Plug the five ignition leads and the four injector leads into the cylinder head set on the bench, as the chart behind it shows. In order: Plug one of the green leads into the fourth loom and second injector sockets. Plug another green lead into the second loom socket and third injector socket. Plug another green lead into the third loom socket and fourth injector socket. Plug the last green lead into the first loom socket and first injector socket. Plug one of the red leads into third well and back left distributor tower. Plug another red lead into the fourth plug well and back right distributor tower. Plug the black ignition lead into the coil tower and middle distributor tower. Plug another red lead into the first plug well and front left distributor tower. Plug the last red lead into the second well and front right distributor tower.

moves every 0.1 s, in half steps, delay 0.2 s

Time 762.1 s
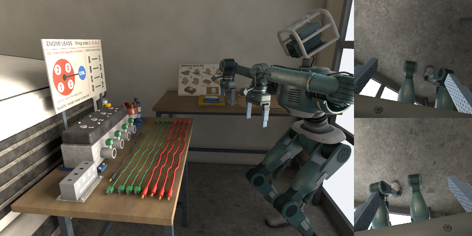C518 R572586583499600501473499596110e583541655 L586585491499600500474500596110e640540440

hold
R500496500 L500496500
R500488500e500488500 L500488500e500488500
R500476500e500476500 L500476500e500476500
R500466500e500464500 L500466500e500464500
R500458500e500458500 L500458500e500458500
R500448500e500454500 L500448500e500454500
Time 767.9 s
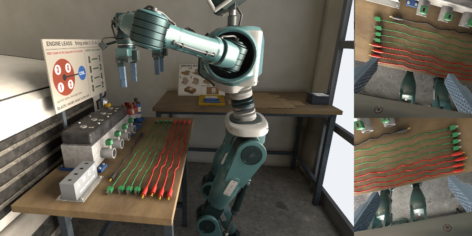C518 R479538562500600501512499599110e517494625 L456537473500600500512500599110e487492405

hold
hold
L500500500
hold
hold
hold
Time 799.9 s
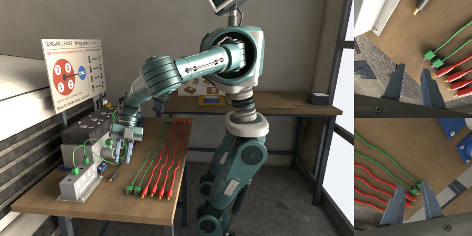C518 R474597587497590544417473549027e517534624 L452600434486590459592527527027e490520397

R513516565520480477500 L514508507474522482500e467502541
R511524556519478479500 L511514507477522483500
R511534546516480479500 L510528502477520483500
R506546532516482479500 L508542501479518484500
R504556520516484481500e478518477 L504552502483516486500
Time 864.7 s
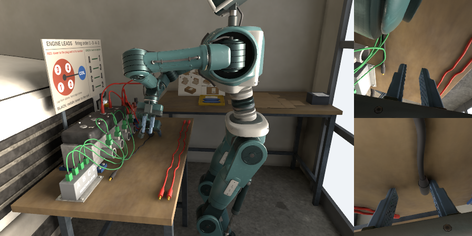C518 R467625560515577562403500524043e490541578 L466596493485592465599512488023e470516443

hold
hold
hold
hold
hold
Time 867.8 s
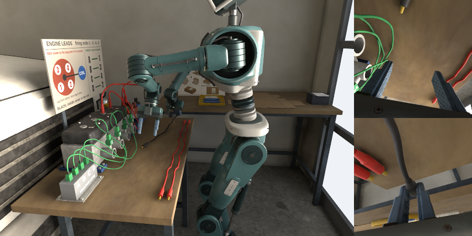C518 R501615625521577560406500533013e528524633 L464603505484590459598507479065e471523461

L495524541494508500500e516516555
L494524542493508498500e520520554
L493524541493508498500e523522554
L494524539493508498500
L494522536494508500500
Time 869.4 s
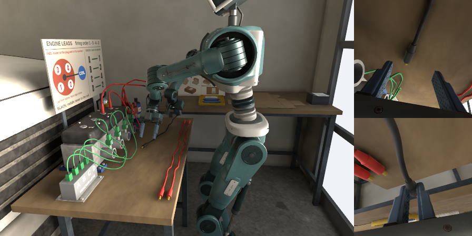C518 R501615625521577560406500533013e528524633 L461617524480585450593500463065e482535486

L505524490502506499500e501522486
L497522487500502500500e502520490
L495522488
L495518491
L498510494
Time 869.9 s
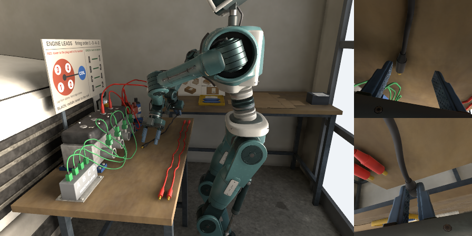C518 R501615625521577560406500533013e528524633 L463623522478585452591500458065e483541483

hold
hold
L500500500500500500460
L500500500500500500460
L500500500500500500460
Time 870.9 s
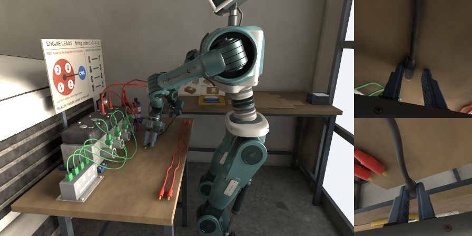C518 R501615625521577560406500533013e528524633 L462625521478585452591500458020e483541483

hold
hold
hold
R500474500497504503500 L501474502506498500500
R499444498492506509500 L500444503511494501500
R496418498488510513500 L498418507518490503500
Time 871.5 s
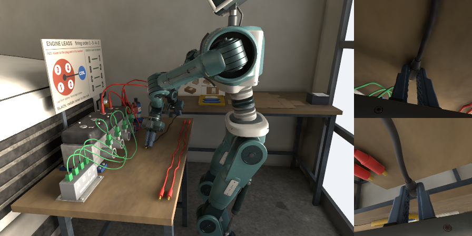C518 R501615625521577560406500533013e529523633 L462625521478585452591500458014e482540481

R492410499485512516500 L498408513523488502500
R480418501481514521500 L493414522528486502500
R470436502480516525500 L486430533533484501500
R460456505478516524500 L482448544533484501500e487472479
R454472505478516524500 L479462549533484501500
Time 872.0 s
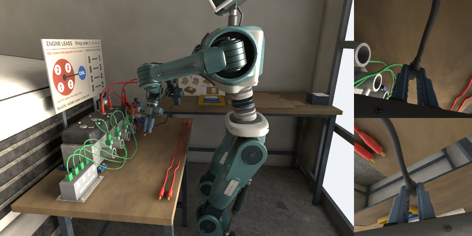C518 R498594624514587547410490544013e546515640 L461603525479593469594510469014e473528470

R450478506477516525500 L476468552534484503500
R450478506478516527500 L476468552535484504500
R453478506478516527500 L476466552534484505500
R453478506480516525500 L476466552532484504500
R451478508478516524500 L476466552534484503500
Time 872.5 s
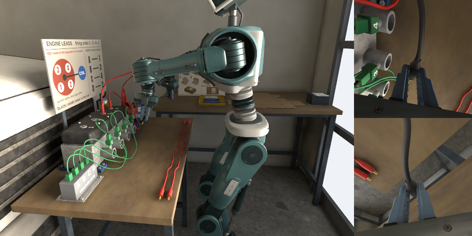C518 R486586626498596527422482559013e552513641 L455593538480598496597520488014e472525467

R450476506477516525500 L476468552534484503500
R450476506478514527500 L476466552534484503500
R451474508480516525500 L476464552534484503500
R453476506478516524500 L476464549534484503500
R450474506477516525500 L475464551532482504500e501502502
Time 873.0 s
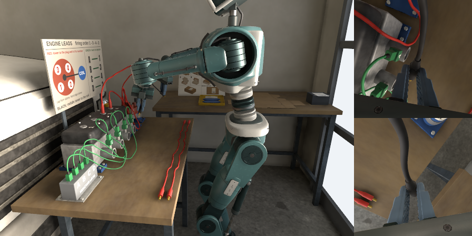C518 R473580628478597509436479574013e556512641 L449584552476594522597522510014e472526465

R451474508478516527500 L475464551532482504500e501500504
R451474508480516525500 L475462551534484505500e501502504
R451474508480516525500 L475462551535484504500
R448472507478516527500 L475462551534484503500
R448476507478516524500 L475466551532484504500
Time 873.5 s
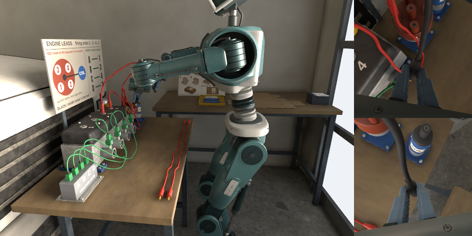C518 R459573630457590495453482586013e556512641 L442574565467583545593520531014e473527467

R447482506478514524500 L473472552532486504500
R443494501481514524500e479500500 L469486553531486502500
R441506495481514521500e469498500 L465502554528486502500
R437518491484512519500 L463514555527486503500
R434526488486510517500 L463524555524488503500
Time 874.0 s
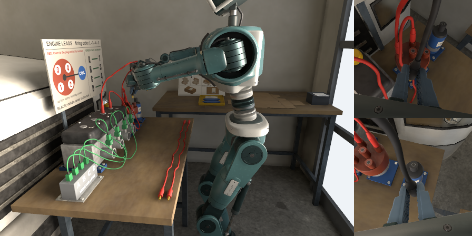C518 R445568631437576486468491594013e552512641 L434567579458566562587510548014e476532473

R440530485487510516500 L465526551520490504500
R450526488489508512500 L470524542515492503500
R472516492494504508500 L483516523510496502500
L494506508
hold
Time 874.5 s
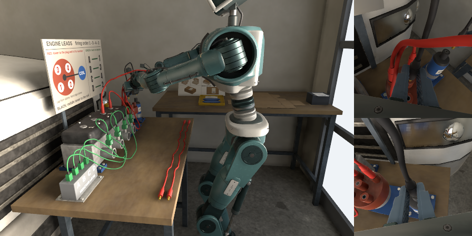C518 R430575628426565483477499597013e541516639 L425573592451553569582502557014e483537486

hold
R500500500
hold
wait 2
R503508500 L502510499502500499500
R506516500500500503500 L503518500503500500500
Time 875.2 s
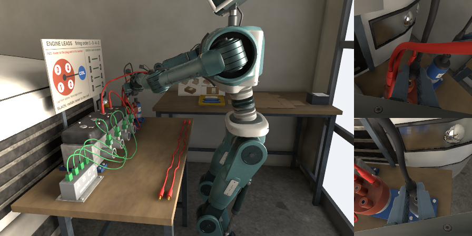C518 R429575628425564483477499597013e541516639 L425573592451553569582502557014e483537486

R504520502 L500522500
R501516502 L500518500
R500514500 L500516500
R502512499 L500514500
R500508500 L500510500500498500500
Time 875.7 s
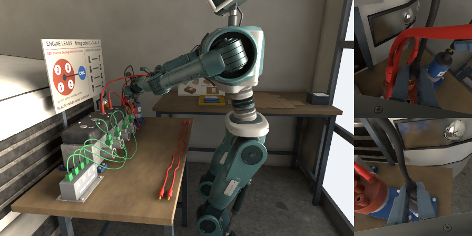C518 R430579628424563483477499597013e541517639 L425578592451552570582501557014e484540487

hold
hold
hold
R500514500 L499514498
R500524500 L499524498
R500534500 L497534500
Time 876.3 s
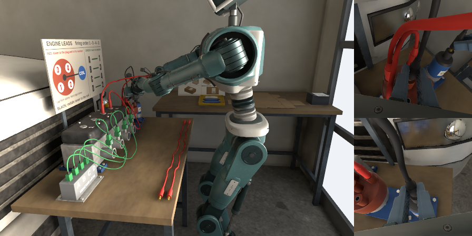C518 R430580628424563483477499597013e541518638 L425579592450551570582501558014e485541487

R499538498 L497538500499500498500
R502538499 L499540498
R503532500 L500532497
hold
R503526500 L500528497
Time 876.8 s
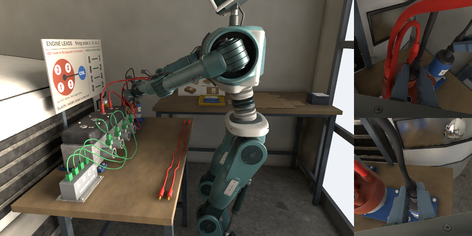C518 R430582628422561484478498598013e540520638 L425581592449548571582502557014e486542488

R500512500 L499514498
R500498500 L499498498
R500494500 L499496498e490484498
L499494498e494488500
hold
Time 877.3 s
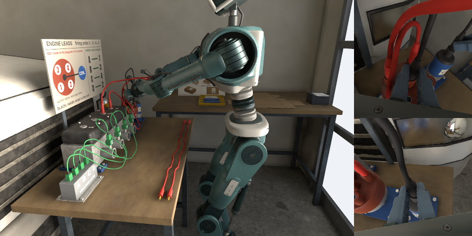C518 R430582628424563483477499597013e541519638 L425581592450551570582501557014e485541487

hold
R502494499500500500510 L500494497500500500510
R502494499500500500509 L500494497501500502509
R503496500
hold
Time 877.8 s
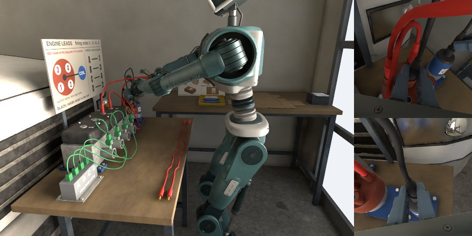C518 R430581628424563483477499597021e541519638 L425581592451551570582501557021e485541487

R503502503 L502502499
R518488503 L514490483499500498500
R536472506502500499500 L527478461497500500500
R556460513506496495500 L542474438493502498500
R570458517512492490500 L554480425487504498500
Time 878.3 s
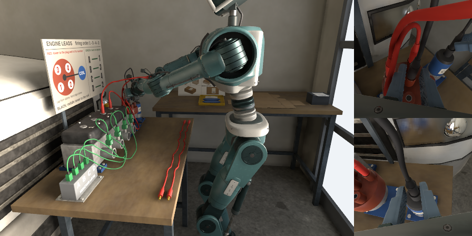C518 R433580629425564483477499597022e545517640 L427579590450552570582501557023e482542480

R580460516518488484500 L562490418483506496500e474498411
R583466513520484480500 L568502416479506494500e478490419
R575482507521484479500 L570518416476506494500
R564500498521484479500 L570532419475508492500
R553514489521484479500 L570540422472508492500
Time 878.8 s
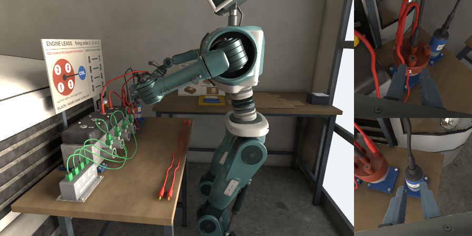C518 R452570632435574486468489594022e562513641 L442576569454562564584506554023e476543458

R547524481521484479500 L573542422472508492500
R543528479521484479500 L573542422472508492500
R543530479521484479500 L570542419472508492500e499494459
R543530479521484479500 L565540413469508492500e497488460
R543528479523484478500 L557536407468508490500e499488459
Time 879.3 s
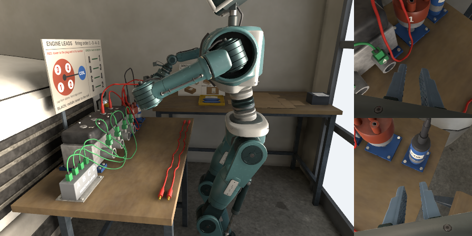C518 R466575628451587495452478585022e565513641 L461586548463578550588513546023e476543445

R540528479524484479500 L547532402467510492500e501486455
R540528479523484480500 L541530397467510492500e501482452
R543528479521484479500 L531524392465510490500e503478448
R543528479521484479500 L524518387465510490500e504474446
R540526479521484479500 L517514385465510490500e506468445
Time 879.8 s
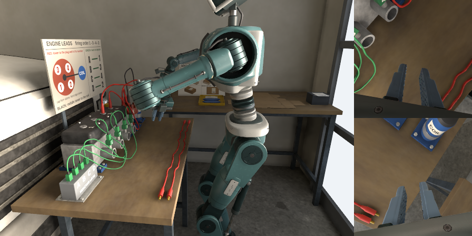C518 R477582623468595508435472571022e563513641 L475594523472592529592518534023e476539432

R541526481521486479500 L515514385465510490500
R541526481523486480500 L515514385465510490500
R541526481523484480500 L515512385464510492500
R541524481521484479500e465504499 L512512385464510492500
R541524481521484479500 L512512385465510490500
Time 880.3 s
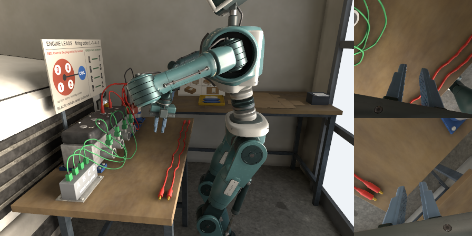C518 R488590617484596525421473555022e556515641 L479598493481598502596518520023e479532417

R538524480523484480500 L512510385465510490500
R541526481521486479500 L513508386467508492500
R538524480521486479500 L512508387467508492500
R538524480521484479500 L512508387465510490500e524480461
R537526482523484480500 L512508387464510492500e524482464
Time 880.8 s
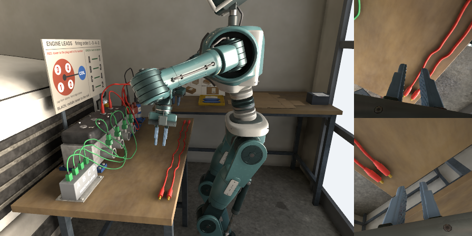C518 R499596612497591542410480538022e545518639 L483600462487595473599515507023e486527404

R534528484521484482500 L513510392465510493500e525490468
R528538487521486482500e439530475 L510522407468508493500
R521546490518488482500e440530473 L507534425469508492500
R512554495517488483500 L504548449469508492500
R509558498515490484500 L502558469474508494500
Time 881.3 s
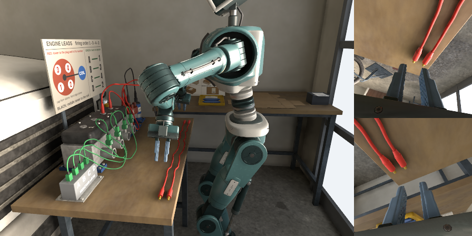C518 R508605608505580560403490522022e530525634 L486604435491584446600508494023e492526397

R504556499514490488500 L501558483478506495500
R501548502511492491500 L501552492482506497500
R501528502506496495500 L502532499490504498500
R500510500
L498500501500500500500
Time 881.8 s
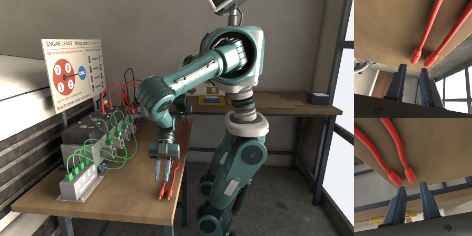C518 R509619608509571570401500513022e521535626 L486618428491571430599500487023e487536406

hold
hold
R501504504 L500506494
R502510511 L500514487
R504516517 L499520480
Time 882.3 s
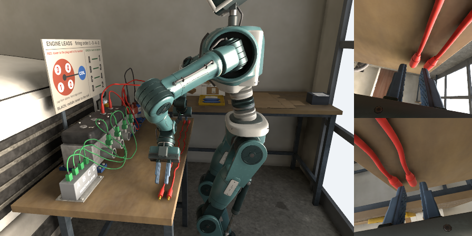C518 R509619608509571570401500512022e521535626 L486619428491571430599500487023e487536407

R503520521 L497520479
R503520521 L499520480
R504518517 L498518483
R503510510 L499510490
R501504504
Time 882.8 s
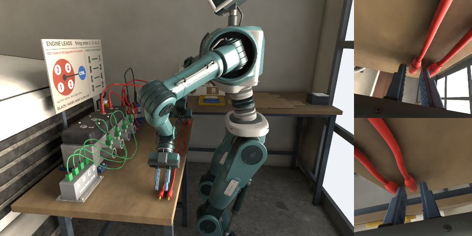C518 R510624613509571570401500512022e523536627 L486624423491570430599500487023e489537405

L500500500
R500500500499500498478 L500500500500500500478
hold
R500500500500500500500
hold
